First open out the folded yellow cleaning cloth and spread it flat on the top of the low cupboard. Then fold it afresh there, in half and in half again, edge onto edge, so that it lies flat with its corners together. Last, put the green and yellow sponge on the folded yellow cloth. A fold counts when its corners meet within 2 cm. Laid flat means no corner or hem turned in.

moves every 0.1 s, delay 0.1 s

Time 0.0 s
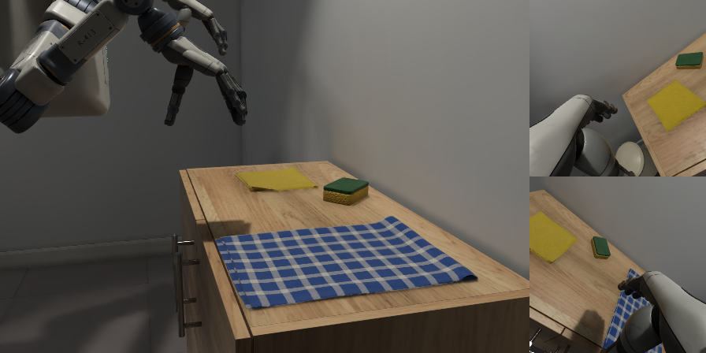C515 R474530457500600500597500524096t515488623i521606624m504606625r487607622l472604602e399521446 L461500549501600500403500476096t515512623i521394624m504394625r487393622l472396602e437448612

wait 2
Li501500500r500511501l500502501
Li502500500m501500500r500542494l502524507
Lm502500500r502564467l506554496
Li502500500r503553447l507562468
Lr502525452l504540454
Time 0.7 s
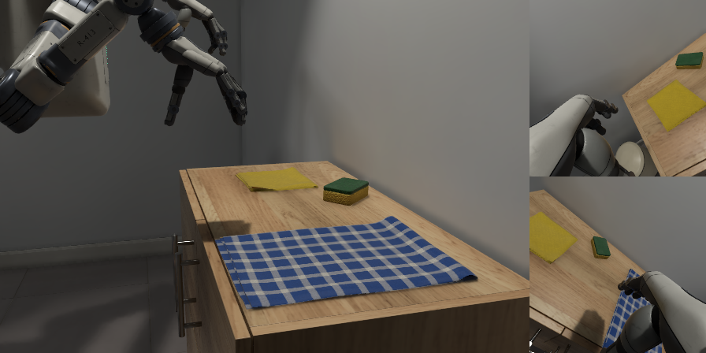C515 R474530457500600500597500524096t515488623i521606624m504606625r487607622l472604602e399521446 L461500549501600500403500476096t515512623i523395624m505394625r488435615l474421609e437448612

Ll502514464
Lr500500493
Lr500500498l501500497
Ll501500498
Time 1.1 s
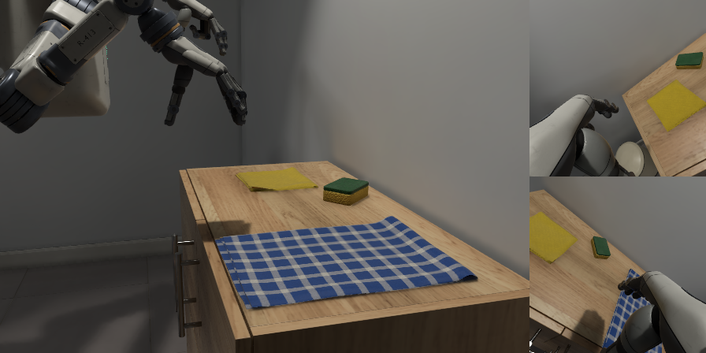C515 R474530457500600500597500524096t515488623i521606624m504606625r487607622l472604602e399521446 L461500549501600500403500476096t515512623i524395624m506394625r490460567l479462563e437448612

Ri501500500r500489501l500498501 Lr500500499l501500498
Ri502500500m501500500r500458494l502476507
Rm502500500r502436467l506446496 Ll500500498
Rm502500500r503447447l507438468
Ri501500500r502475452l504460454
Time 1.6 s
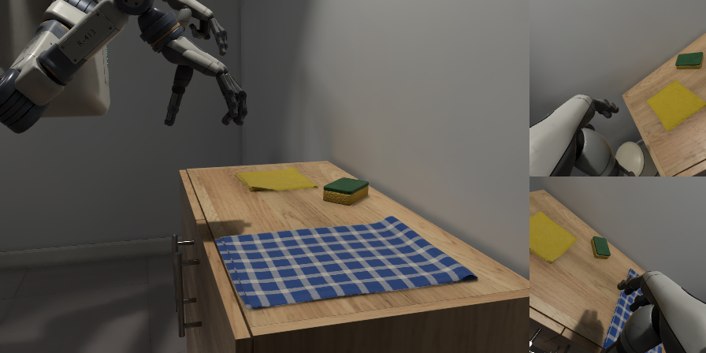C515 R474530457500600500597500524096t515488623i523605624m505606625r488552605l476565607e399521446 L461500549501600500403500476096t515512623i524395624m506394625r490460566l479462561e437448612

Ll500499499
Rl501500485
Rr500500498l501500497
Rr500500499l501500498
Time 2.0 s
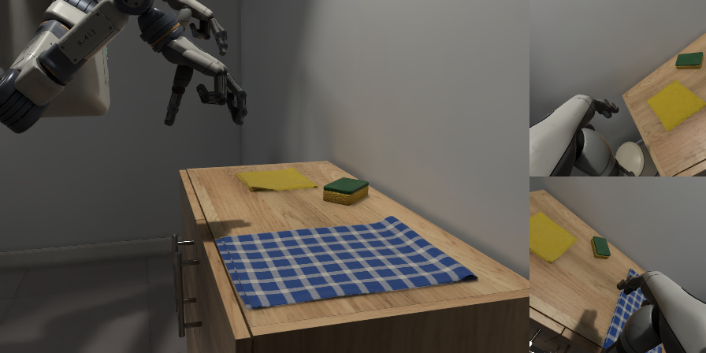C515 R474530457500600500597500524096t515488623i524605624m506606625r490540567l478539563e399521446 L461500549501600500403500476096t515512623i524395624m506394625r490460566l478461560e437448612

R501502500501501500500
R504504501502502501500l500500498
R506506502503503502500l500500498e506504502
R509509503505505502500e508507504
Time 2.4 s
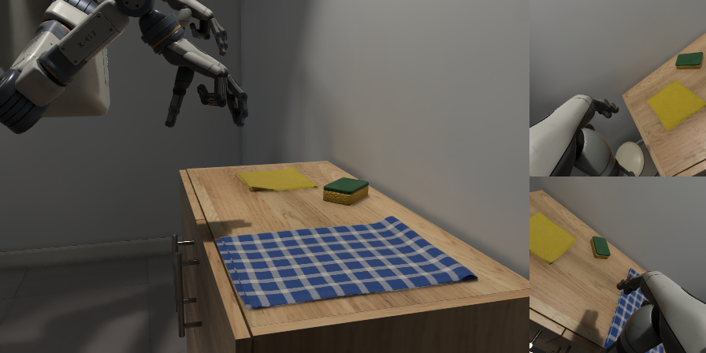C515 R475531457499600502598501522096t515488623i524605624m506606625r490540567l479539561e400521447 L461500549501600500403500476096t515512623i524395624m506394625r490460566l478461560e437448612

R511512505506506502500e509508505
R513514506506507503500e510508505
R516516508507508504500e513508506
R518519510508509505500e515509507
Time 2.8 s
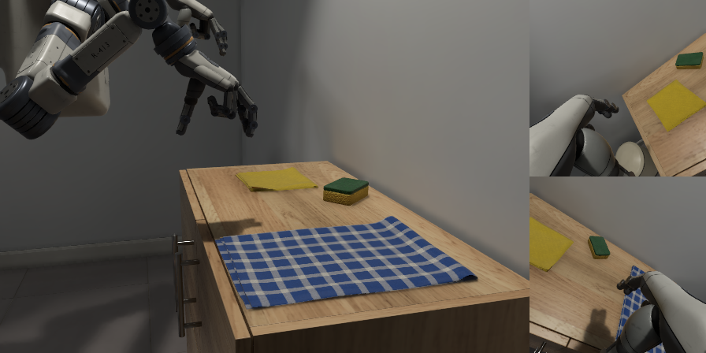C515 R480536460495599512599504513096t515488623i524605624m506606625r490540566l478539560e405525449 L461500549501600500403501476096t515512623i524395624m506394625r490460566l478461560e437448612

R520520513508509505500e516509508
R522521516507510505500e518509509
R523522518506510506500e520509510
R524523520506510507500e522508510
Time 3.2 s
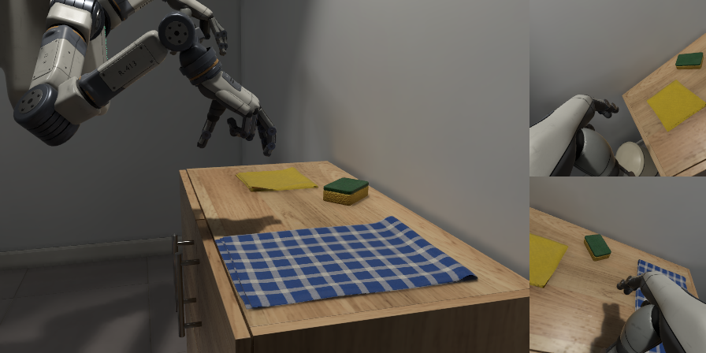C515 R489546467489596524599512499096t515488623i524605624m506606625r490540566l478539560e413528453 L461500549501600500403501476096t515512623i524395624m506394625r490460566l478461560e437448612

R525522522504510506500e523507511
R526522524503510506500e524506512
R526521525501510506500
R526520526499510505500
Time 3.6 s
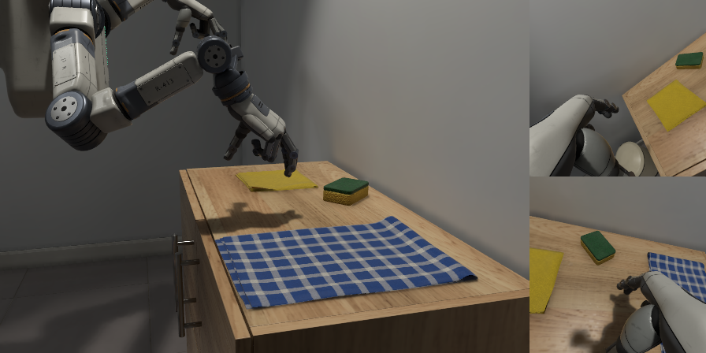C515 R500555477483593532596523486096t515488623i524605624m506606625r490540566l478539560e425531458 L461500549501600500403501476096t515512623i524395624m506394625r490460566l478461560e436448612

R526517525498510504500e526499513
R527515524496509503500e526496512
R526512522494509501500e525495513
R525510521493509500500e525494513
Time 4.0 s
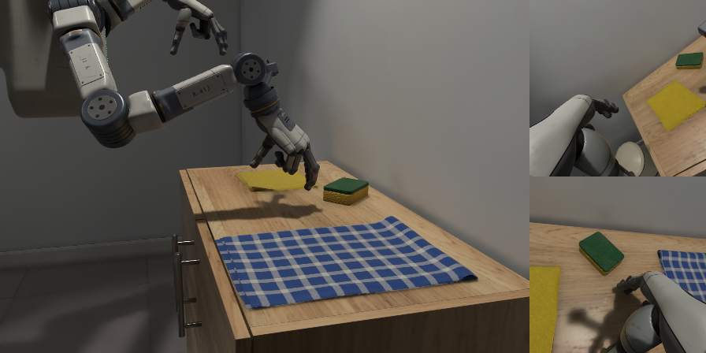C515 R510562487481593531592528473096t515488623i524605624m506606625r490540566l478539560e434530462 L461500549501600500403501476096t515512623i524395624m506394625r490460566l478461560e436448612

R524507518492508498500e523492512
R525504514491508497500e522490511
R525500511491507495500e521489511
R524497508490507494500e520489511
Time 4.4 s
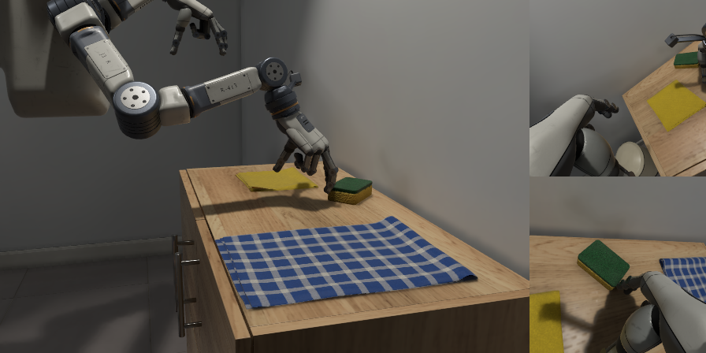C515 R523565496487597520588520457096t515488623i524605624m506606625r490540566l478539560e447525469 L461500549501600500403501476096t515512623i524395624m506394625r490460566l478461560e437448612

R522495505490507493500e518488509
R521493503490506492500e516488508
R520491500491505492500e514488507
R519490499492504493500e512488507
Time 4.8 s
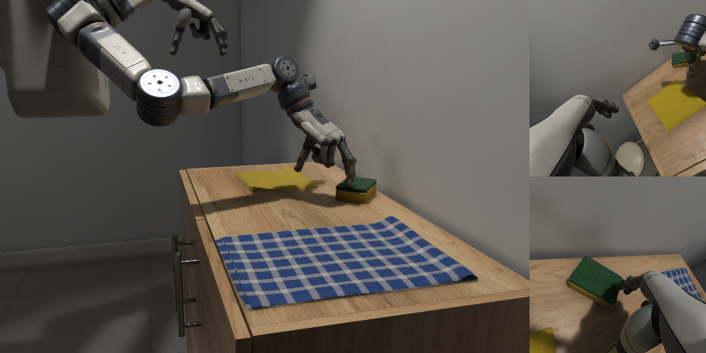C515 R533563497499600505585504447096t515488623i524605624m506606625r490540566l478539560e454520473 L461500549501600500403500476096t515512623i524395624m506394625r490460566l478461560e437448612

R517489498492504493500e511489506
R514489498493504493500e509491505
R511491498495503494500e506493503
R510492498496502495500e505494503
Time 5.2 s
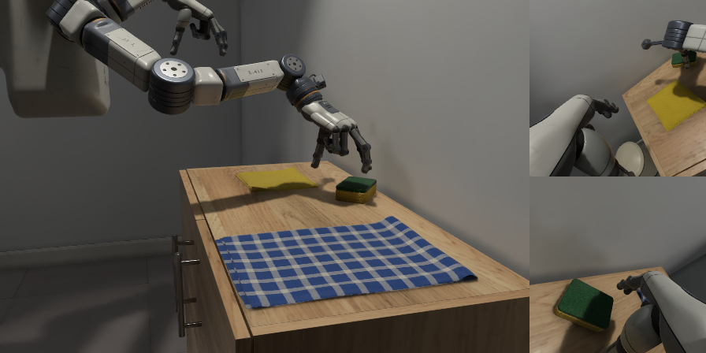C515 R541558496509599494581489443096t515488623i524605624m506606625r490540566l478539560e458515475 L461500549501600500403500476096t515512623i524395624m506394625r490460566l478461560e437448612

R507494499497501496500e503495501
R504496500
R501499499
hold
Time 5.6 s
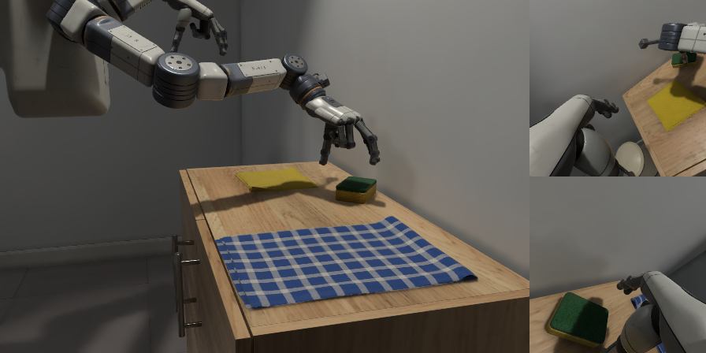C515 R544556495514599490580483442096t515488623i524605624m506606625r490540566l478539560e459514476 L461500549501600500403501476096t515512623i524395624m506394625r490460566l478461560e437448612

hold
R505506505500496500500t500505501i500493501m500495500
R510512509499492500500
R511515511500491500500m500495500
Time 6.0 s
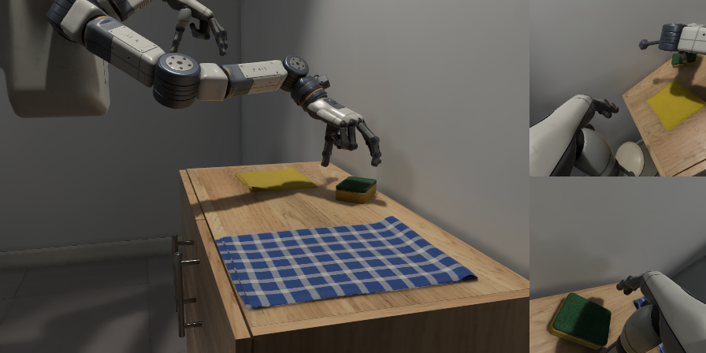C515 R546558497514599490583483447094t515492624i524600625m506603625r490540566l478539560e460515477 L461500549501600500403500476096t515512623i524395624m506394625r490460566l478461560e437448612

R510515510500491500500t500503501m500499500
R508517507500494500500t500511502i500496501m500496500r500500498l501500498
R505520504500497499500t500502500i500501500m500497500r500500499l501500499
R502521502t500508501i500496500m500496500r500500499
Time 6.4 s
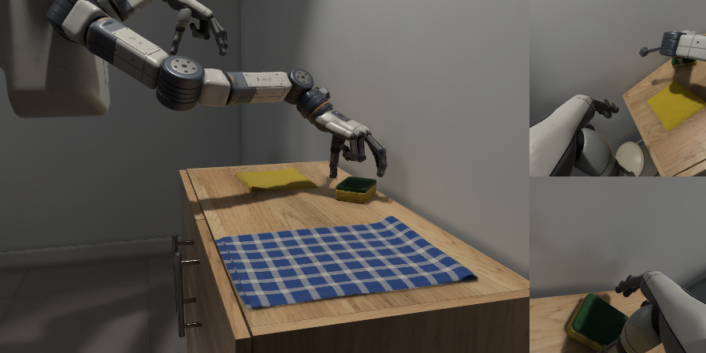C515 R549566501515599492588483455083t515499625i524596626m506599625r490540565l479539559e460516481 L461500549501600500403500476096t515512623i524395624m506394625r490460566l478461560e437448612

R500520501t500496499i500502499m501500500r500500501
R500513500
R500504499500500500500i500503500m500501500
hold
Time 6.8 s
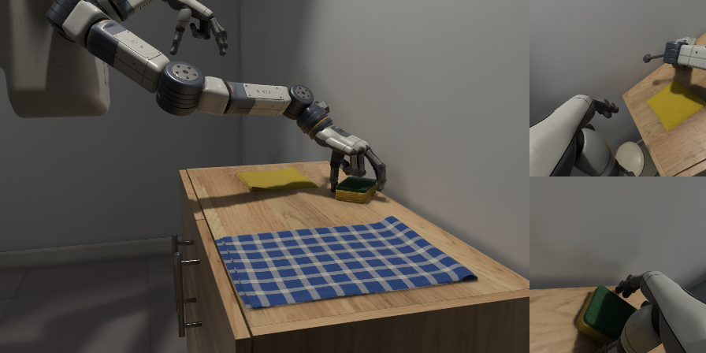C515 R549572501516598492588482455087t515496625i524598625m507599625r490540566l479539559e460518483 L461500549501600500403500476096t515512623i524395624m506394625r490460566l478461560e437448612

hold
Rt500505500i500494500m500494500
Rt500511500i500488500m500488500
Rt500511500i500489500m500488500
Rt500510500i500489500m500488500
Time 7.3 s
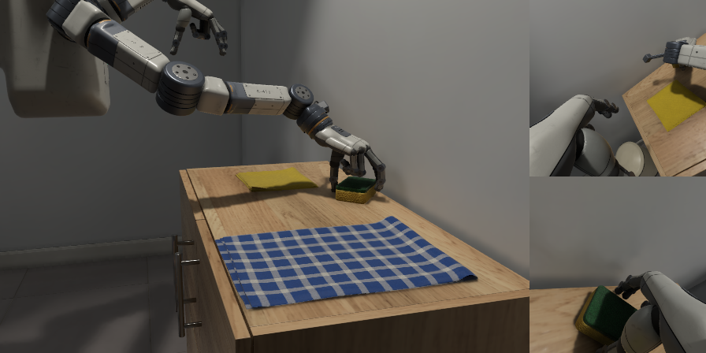C515 R549572501516598492588483455073t515503625i524590626m506591625r490540566l479539559e460518482 L461500549501600500403500476096t515512623i524395624m506394625r490460566l478461560e437448612

Rt500510500i500490500m500490500
Rt500509500i500496500m500495500
Rt500503500i500495500m500495500
Rt500503500
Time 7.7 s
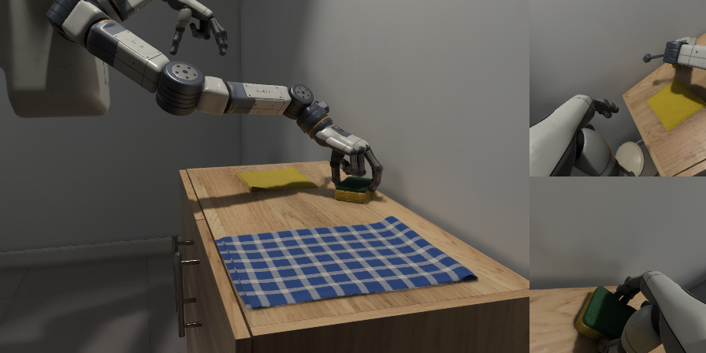C515 R549571501516598492588482455057t515510625i524582626m506582626r490540566l479539559e460518482 L461500549501600500403500476096t515512623i524395624m506394625r490460566l478461560e437448612

Rt500503500
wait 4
Rt500499500
Rt500505499m500497499r500500499
Rt500511499i500495499m500494498r500500497l500500498
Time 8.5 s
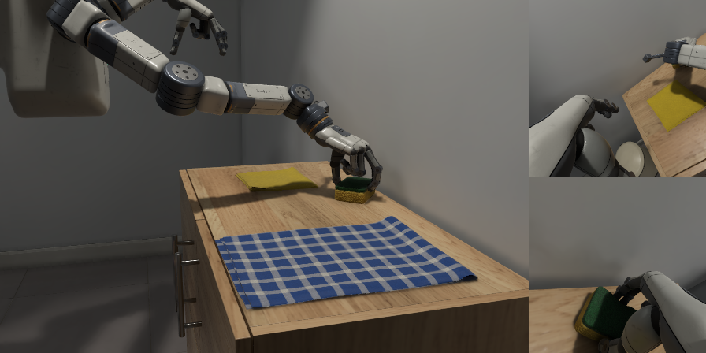C515 R549571501516598492588482455057t515508625i524580626m506580626r490540566l479539559e460518482 L461500549501600500403500476096t515512623i524395624m506394625r490460566l478461560e437448612

Rt501516498i499493499m500492498
Rt501515499i499492499m500492499r500500497l501500497
Rt501514498i499492499m500492499r500500497
Ri500492499m500492499l501501497
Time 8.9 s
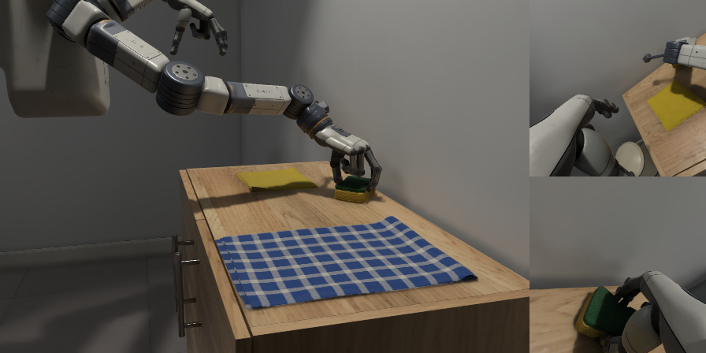C515 R549572501516598492588482455042t516518624i523575625m507575625r490540562l479539556e460518482 L461500549501600500403500476096t515512623i524395624m506394625r490460566l478461560e437448612

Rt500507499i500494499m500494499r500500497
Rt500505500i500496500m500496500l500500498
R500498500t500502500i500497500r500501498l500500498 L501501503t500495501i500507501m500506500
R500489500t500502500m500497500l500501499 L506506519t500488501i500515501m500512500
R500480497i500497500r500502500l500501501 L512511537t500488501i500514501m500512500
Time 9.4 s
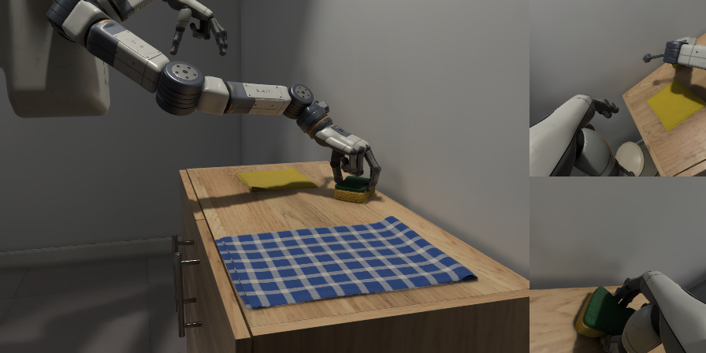C515 R549571501516598492588483455043t515516624i523574625m507574625r490540559l479540553e460518482 L462501550501600500403501476096t515510624i524399625m506397625r490460566l478461560e436449616

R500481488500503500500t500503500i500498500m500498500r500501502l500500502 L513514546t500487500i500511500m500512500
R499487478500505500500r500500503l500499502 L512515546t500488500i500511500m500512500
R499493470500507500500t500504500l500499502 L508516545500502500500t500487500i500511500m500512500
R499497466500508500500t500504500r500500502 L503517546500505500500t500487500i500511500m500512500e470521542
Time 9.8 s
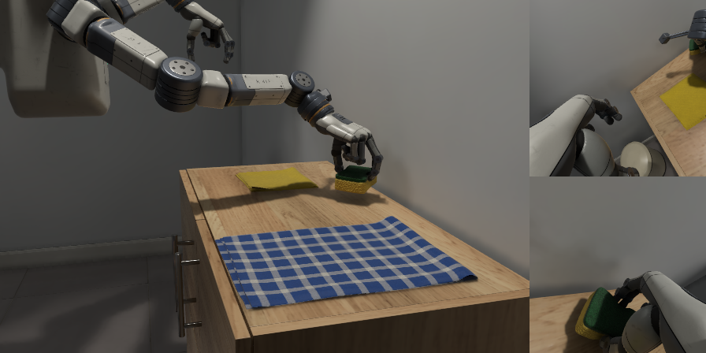C515 R549564494515598491585482451046t515513624i524575625m507574626r490541561l478540555e459516477 L467507570500600499403500476065t515493624i524415626m506413625r490460566l478461560e429458635

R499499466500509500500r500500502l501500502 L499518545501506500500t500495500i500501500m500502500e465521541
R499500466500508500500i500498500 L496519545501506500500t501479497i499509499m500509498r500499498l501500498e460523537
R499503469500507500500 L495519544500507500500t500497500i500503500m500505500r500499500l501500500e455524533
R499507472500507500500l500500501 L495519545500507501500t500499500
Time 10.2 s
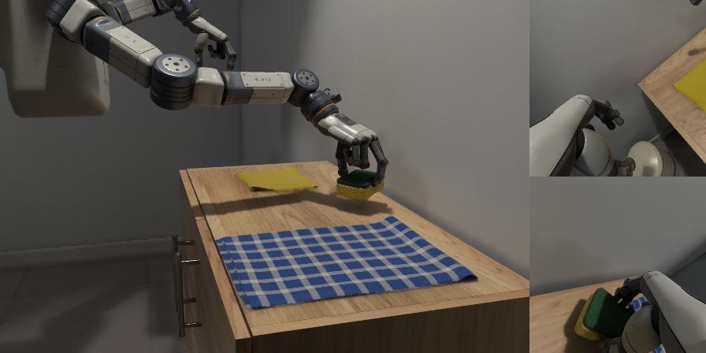C515 R549564479514598490579482441048t515512625i524575626m507575626r490541563l479540557e458514473 L467515590501600500401501486040t516478624i523424625m506422625r490460565l479461559e411468652

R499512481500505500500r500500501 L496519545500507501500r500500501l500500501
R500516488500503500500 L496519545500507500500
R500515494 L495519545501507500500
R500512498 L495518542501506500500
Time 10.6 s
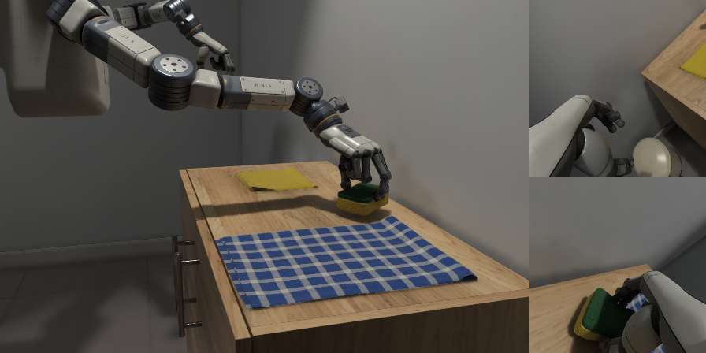C515 R549568472513599489575483436048t515512625i524575626m507575626r490541564l479540558e458515474 L465522607500600499400500495041t515481624i524425626m506425625r490459566l479461560e395476659

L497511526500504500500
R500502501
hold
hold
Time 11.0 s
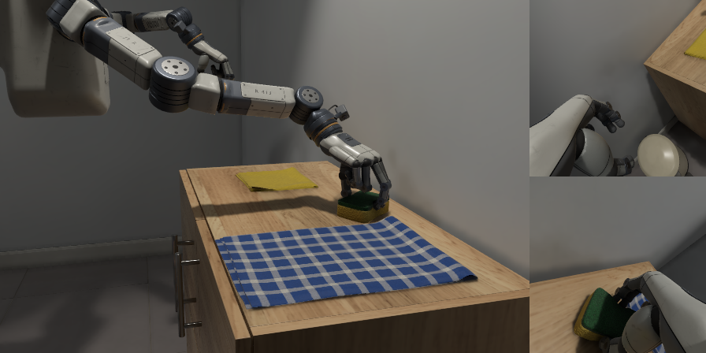C515 R549571471513598489575483436048t515512625i524575626m507575626r490541564l479540558e458516475 L464527619500600500400500501042t515482624i524425626m506425625r490459566l479461560e383481660

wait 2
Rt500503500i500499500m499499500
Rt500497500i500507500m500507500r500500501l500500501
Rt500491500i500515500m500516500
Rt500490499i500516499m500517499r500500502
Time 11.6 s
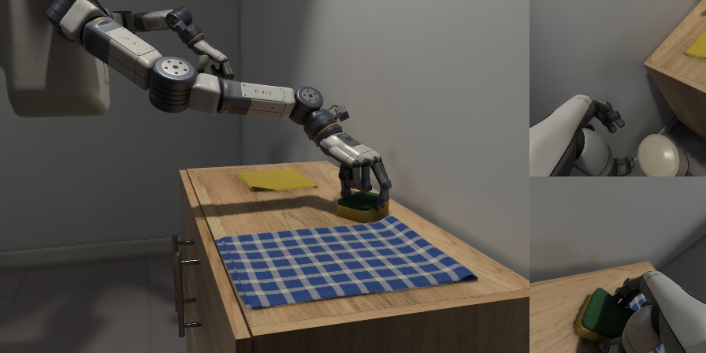C515 R549571471513598489575483436055t515509625i524580626m507579626r490541565l479539559e458516475 L464527619500600500400500501042t515482624i524425626m506425625r490459566l479461560e384480660

Rt500491499i500512499m500514498
Rt500495499i500505499m500506499
Rt500498500m500501500
hold
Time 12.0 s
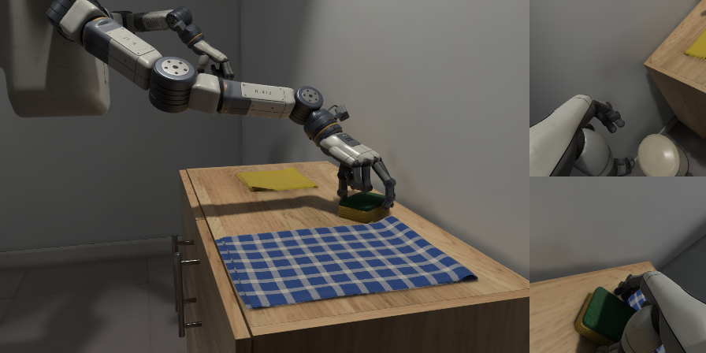C515 R549571471513598489575483436079t515500624i524593625m507594625r490541566l478540559e458516475 L464527619500600500400500501042t515482624i524425626m506425625r490459566l479461560e384480660

hold
R500499500
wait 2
R500493500
R500483500
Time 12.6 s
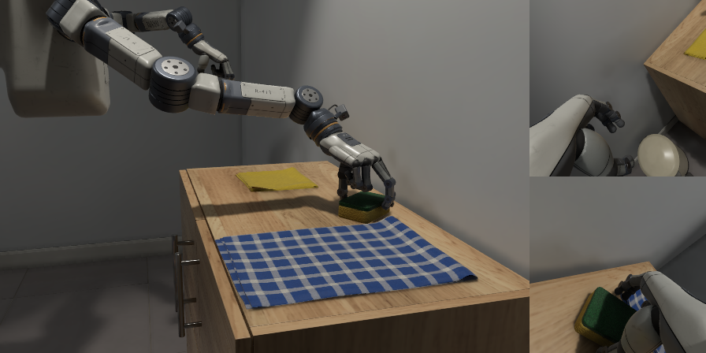C515 R549571471513598489575483436079t515500624i524593625m507594625r490541566l478540559e458516474 L464527619500600500400500501042t515482624i524425626m506425625r490459566l479461560e384480660

R500475500e501490490
R500472500
R500478500
R499490500
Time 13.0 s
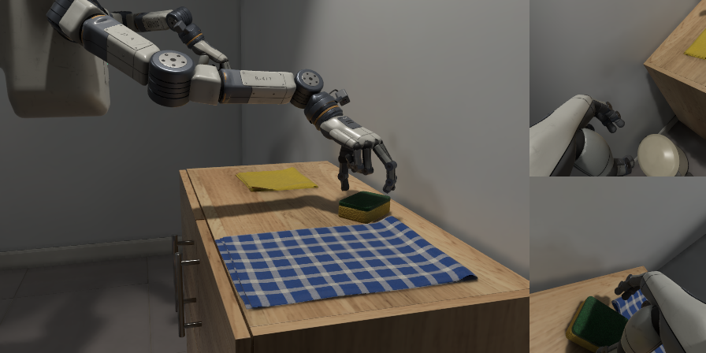C515 R549562471514598489574482436079t515500624i524593625m507594625r490541566l478540559e458512471 L464527619500600500400500501042t515482624i524425626m506425625r490459566l479461560e384481660

hold
hold
hold
R487500513500493500500t500513500i500487500m500488500
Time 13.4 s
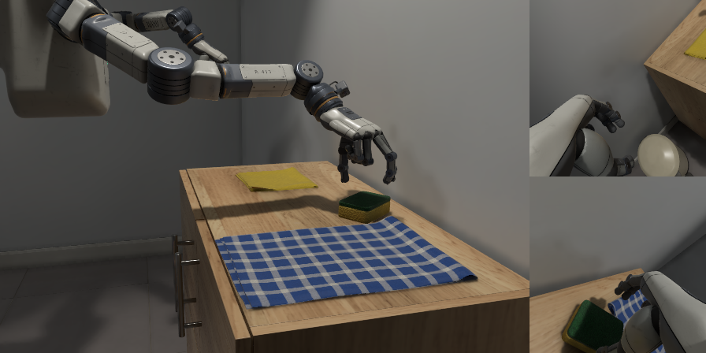C515 R548559471513598489575483436079t515500624i524593625m507594625r490541566l478540559e458512470 L464527619500600500400500501042t515482624i524425626m506425625r490459566l479461560e384481660

R473500526499485499500
R465501531499482499500t500512500i500493500m500489500
R465501531500481499500t500504500i500496500m500495500
R466501531500481499500m500499499r500499499
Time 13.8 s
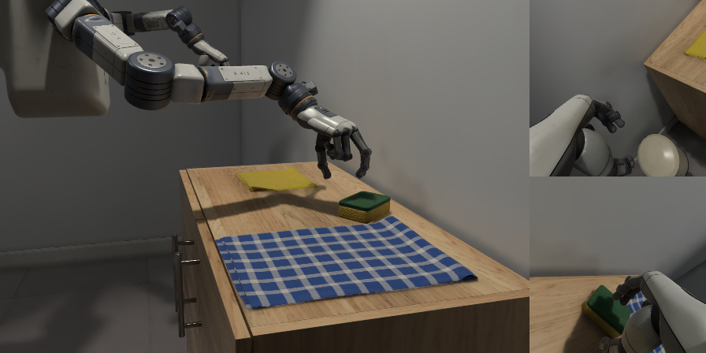C515 R535559483518598492588480456054t515513624i524582625m507581625r490541566l478540559e448513459 L464527619500600500400500501042t515482624i524425626m506425625r490459566l479461560e384481660

R466501531500482499500t501506500i500494500m500497499r500500498l501500499e483492480
R466502532500482500500t500502500i500499500m500498500r500499500l500499500
R466502531500481500500t501507499i500497500m500496500r500500499l500500499
R466501531500482499500t500498500i500502500m500501500r500500501l500500501
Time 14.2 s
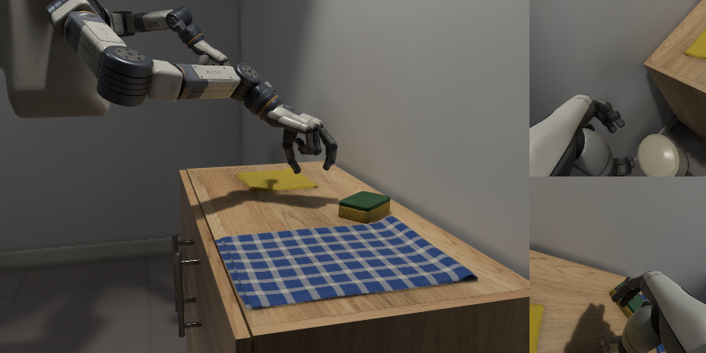C515 R520559497521598497596479482047t515516624i524579625m507578625r490540566l479539559e441510451 L464527619500600500400500501042t515482624i524425626m506425625r490459566l479461560e384481660

R466501531500482499500m500502500
R467501530500482499500
R467502530500482499500
R467502530499482500500t500499500
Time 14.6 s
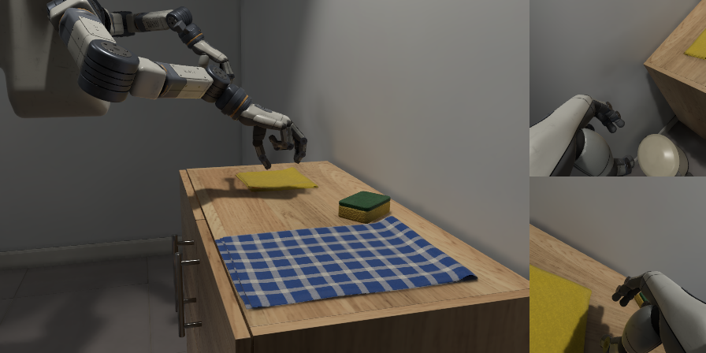C515 R505559511524597503597476508051t515514624i524580625m507580625r490540566l479539559e436508448 L464527619500600500400500501042t515482624i524425626m506425625r490459566l479461560e384481660

R468504529499483500500
R469513529500489500500
R470521528500494500500
R482515517
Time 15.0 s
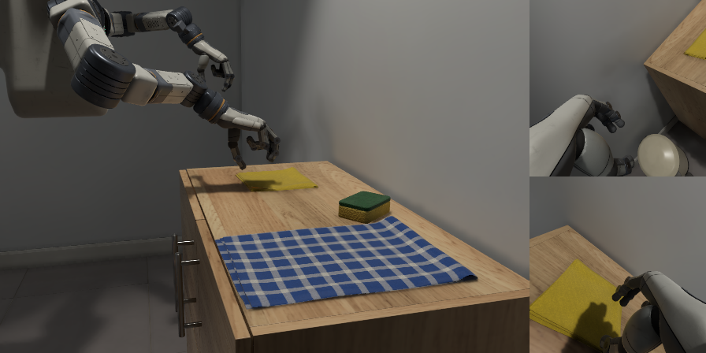C515 R492564524523597506594476525051t515514624i524580625m507580625r490540566l479539559e435514450 L464527619500600500400500501042t515482624i524425626m506425625r490459566l479461560e384481660

hold
hold
R500500500
R500501501
R499509503
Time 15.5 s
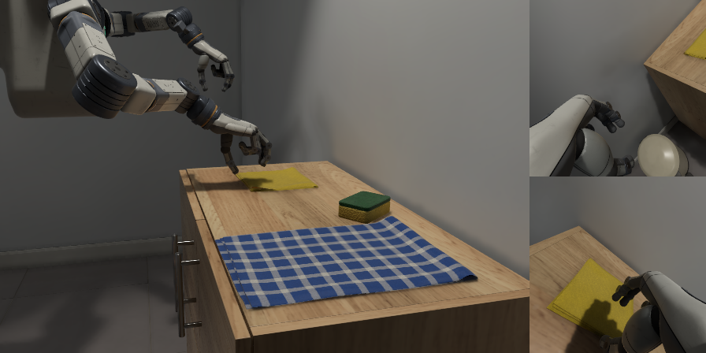C515 R490566525523597506594476526051t515514624i524580625m507580625r490540566l479539559e435515450 L464527619500600500400500501042t515482624i524425626m506425625r490459566l479461560e384481660

R498516504e500507505
R499515503e501505504
R500510502
R500508500
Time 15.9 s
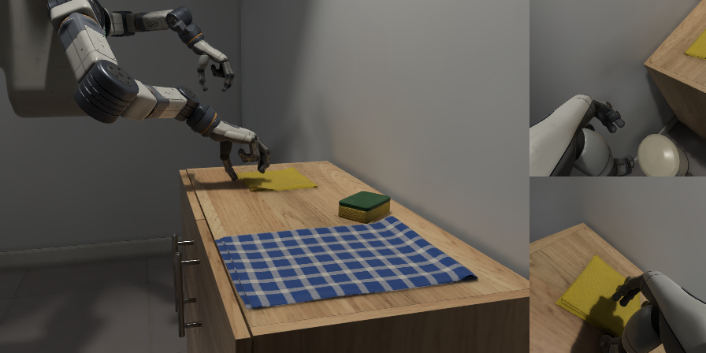C515 R490571527523597506594476526051t515514624i524580625m507580625r490540566l479539559e435518452 L464527619500600500400500501042t515482624i524425626m506425625r490459566l479461560e384481660

R500507500
hold
hold
hold
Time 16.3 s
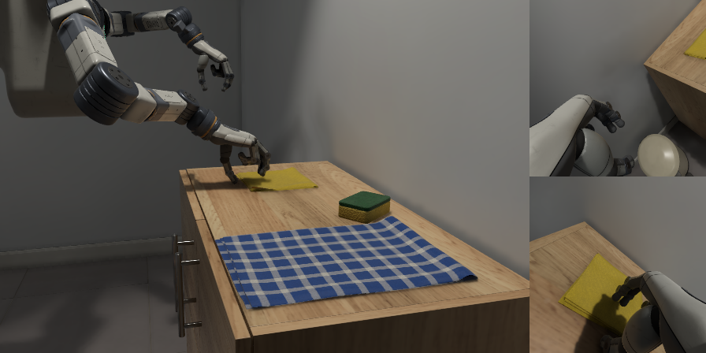C515 R489572527523597506594476526051t514514624i524580625m507580625r490540566l479539559e435518452 L464527619500600500400500501042t515482624i524425626m506425625r490459566l479461560e384481660

R500501499t501499501
R501496499
R503495500
R505497501
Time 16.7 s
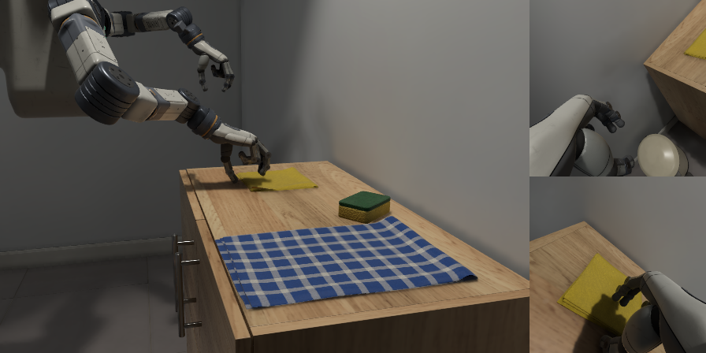C515 R490571527523597506594476526052t515513625i524580625m507580625r490540566l479539559e435518452 L464527619500600500400500501042t515482624i524425626m506425625r490459566l479461560e384481660

hold
R502500501
hold
hold
R504500501
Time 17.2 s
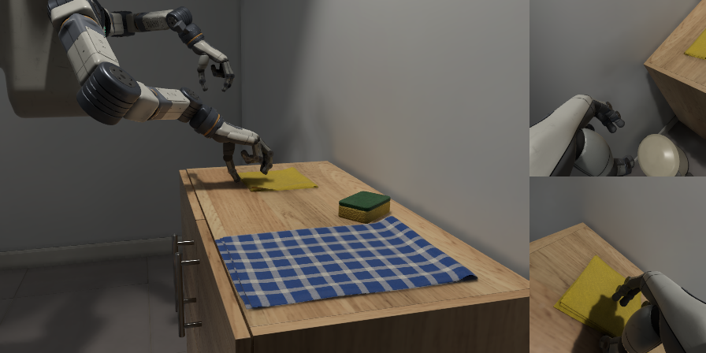C515 R491571527523597506594476526052t515513625i524580625m507580625r490540566l479539559e435518453 L464527619500600500400500501042t515482624i524425626m506425625r490459566l479461560e384481660

R508500502
R510499502
R509499502
R509500503
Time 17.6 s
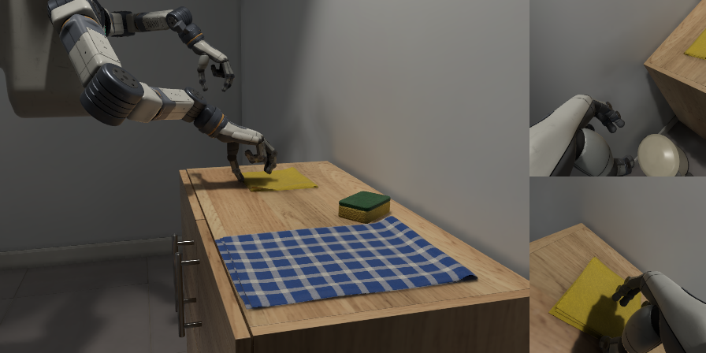C515 R494571528523597506594476526052t515513625i524580625m507580625r490540566l479539559e437519454 L464527619500600500400500501042t515482624i524425626m506425625r490459566l479461560e384481660

R509500503
R509500502
R509500502
R510500502
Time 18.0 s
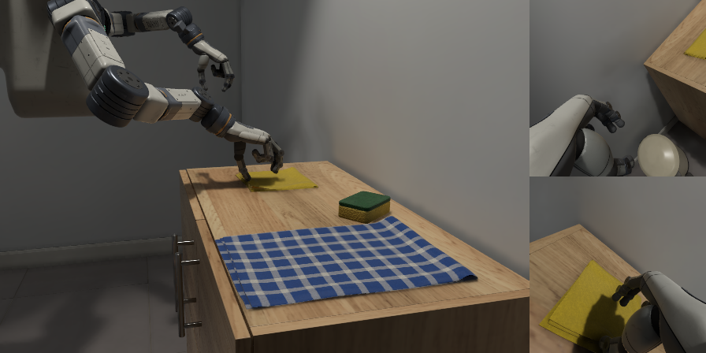C515 R498571529523597506594476526052t515513625i524580625m507580625r490540566l479539559e439520456 L464527619500600500400500501042t515482624i524425626m506425625r490459566l479461560e384481660

R509500503
R509500503
R509500502
R506500501
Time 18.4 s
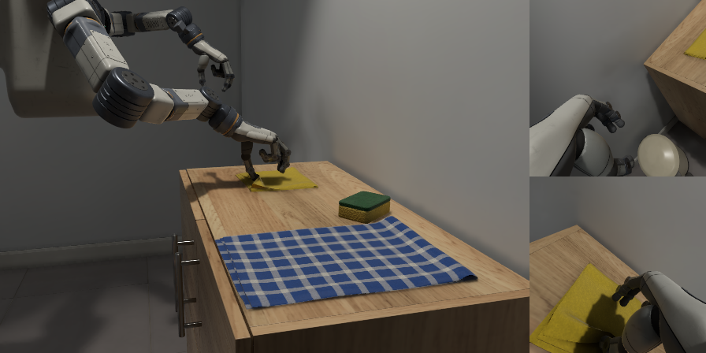C515 R503571530523597506594476526052t515513625i524580625m507580625r490540566l479539559e441521458 L464527619500600500400500501042t515482624i524425626m506425625r490459566l479461560e384481660

hold
hold
R492499498
R485498496
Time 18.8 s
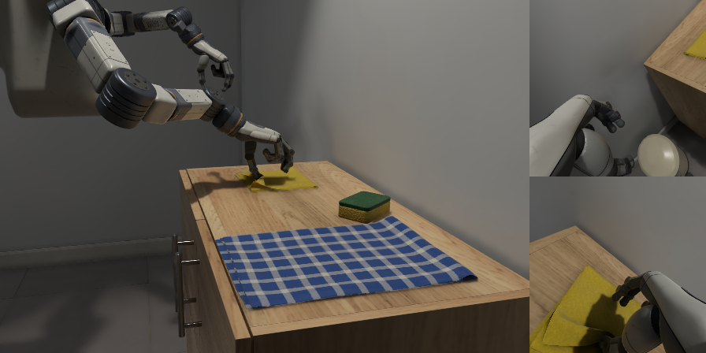C515 R503571530523597506594476526052t515513625i524580625m507580625r490540566l479539559e440520458 L464527619500600500400500501042t515482624i524425626m506425625r490459566l479461560e384481660

R482499495
R481500495
R480500495
R482500495
